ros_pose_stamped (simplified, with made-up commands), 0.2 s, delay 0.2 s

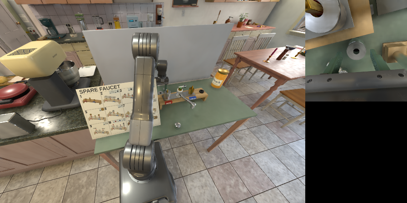R 571 -256 87, -7 1 -100, 16 99 0, 66. Base. Head -14 46. Camera -89 -20 662, 68 -16 -72, -24 -97 0
pose: {position: {x: 0.5713, y: -0.2560, z: 0.0869}, orientation: {x: -0.081, y: -0.996, z: -0.005, w: 0.036}}
gripper: {position: 0.0656}
base: {forward: 0.0000, left: 0.0000, turn_left: 0.000}
head: {pan: -0.239, tilt: 0.798}

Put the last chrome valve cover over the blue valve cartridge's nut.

pose: {position: {x: 0.5716, y: -0.2564, z: 0.0742}, orientation: {x: -0.081, y: -0.996, z: -0.005, w: 0.035}}
base: {forward: 0.0000, left: -0.0002, turn_left: 0.000}
